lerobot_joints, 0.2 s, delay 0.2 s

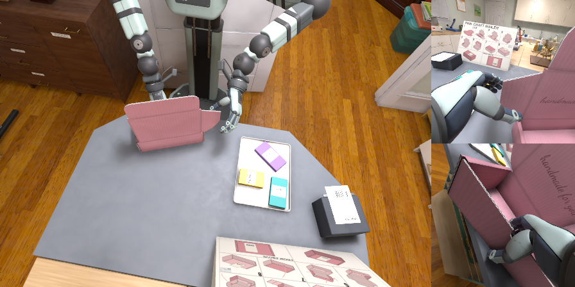R joints 120 -3 24 93 8 7 -22, 561 -13 14, 0 0 -100, 87 48 0, 42, tips 13 10 104, 17 65 105, 3 66 105, -11 68 102. L joints 110 52 59 108 22 35 10, 627 190 146, 52 -64 -56, -76 -64 2, 66, tips 12 0 105, 18 -79 105, 3 -79 106, -11 -79 102. Torso joints 742. Base. Camera 1041 231 765, -47 -4 -88, -17 98 5
{"right_j1.pos": 120.4, "right_j2.pos": -3.0, "right_j3.pos": 24.5, "right_j4.pos": 92.9, "right_j5.pos": 7.7, "right_j6.pos": 6.8, "right_j7.pos": -21.6, "right_grip.pos": 53, "right_thumb_x.pos": 12.9, "right_thumb_y.pos": 10.5, "right_thumb_z.pos": 104.3, "right_index_x.pos": 17.4, "right_index_y.pos": 64.7, "right_index_z.pos": 104.9, "right_middle_x.pos": 3.2, "right_middle_y.pos": 66.1, "right_middle_z.pos": 104.8, "right_ring_x.pos": -10.6, "right_ring_y.pos": 68.1, "right_ring_z.pos": 102.2, "left_j1.pos": 110.0, "left_j2.pos": 52.2, "left_j3.pos": 58.6, "left_j4.pos": 107.7, "left_j5.pos": 22.4, "left_j6.pos": 34.8, "left_j7.pos": 10.4, "left_grip.pos": 81, "left_thumb_x.pos": 12.2, "left_thumb_y.pos": -0.4, "left_thumb_z.pos": 104.8, "left_index_x.pos": 17.8, "left_index_y.pos": -78.6, "left_index_z.pos": 105.2, "left_middle_x.pos": 3.5, "left_middle_y.pos": -78.6, "left_middle_z.pos": 105.5, "left_ring_x.pos": -10.6, "left_ring_y.pos": -78.8, "left_ring_z.pos": 102.2, "t1.pos": 742.3, "forward.pos": 0.0, "left.pos": 0.0, "turn_left.pos": 0.0}

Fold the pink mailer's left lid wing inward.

{"right_j1.pos": 119.2, "right_j2.pos": -3.4, "right_j3.pos": 24.2, "right_j4.pos": 92.0, "right_j5.pos": 8.0, "right_j6.pos": 5.8, "right_j7.pos": -21.7, "right_grip.pos": 56, "right_thumb_x.pos": 12.1, "right_thumb_y.pos": 11.5, "right_thumb_z.pos": 104.3, "right_index_x.pos": 17.6, "right_index_y.pos": 70.2, "right_index_z.pos": 105.4, "right_middle_x.pos": 3.3, "right_middle_y.pos": 68.3, "right_middle_z.pos": 105.4, "right_ring_x.pos": -10.6, "right_ring_y.pos": 68.0, "right_ring_z.pos": 102.2, "left_j1.pos": 109.6, "left_j2.pos": 49.0, "left_j3.pos": 59.4, "left_j4.pos": 105.9, "left_j5.pos": 25.5, "left_j6.pos": 37.5, "left_j7.pos": 14.7, "left_grip.pos": 81, "left_thumb_x.pos": 12.3, "left_thumb_y.pos": -1.2, "left_thumb_z.pos": 104.8, "left_index_x.pos": 17.8, "left_index_y.pos": -78.7, "left_index_z.pos": 105.2, "left_middle_x.pos": 3.5, "left_middle_y.pos": -78.4, "left_middle_z.pos": 105.1, "left_ring_x.pos": -10.6, "left_ring_y.pos": -78.4, "left_ring_z.pos": 102.2, "t1.pos": 741.1, "forward.pos": -0.1, "left.pos": -0.1, "turn_left.pos": 0.0}
